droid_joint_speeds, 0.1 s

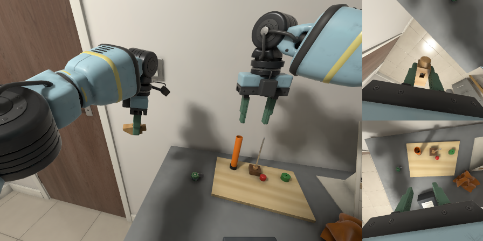R joints 146 25 -95 63 -72 106 -134, 603 -199 283, 0 -1 -100, -11 -99 1, 50. L joints 140 0 -108 28 106 -106 131, 662 152 217, -6 18 -98, -96 -28 0, 28. Torso joints 354. Base. Camera 224 3 466, 89 0 -45, 0 -100 0

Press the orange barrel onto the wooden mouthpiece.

[0.00, -0.07, 0.00, -0.05, 0.00, 0.01, 0.02, 0.55, 0.00, 0.08, 0.01, 0.08, 0.01, 0.02, 0.00, 1.00, 0.000, -0.001, -0.006, -0.01]
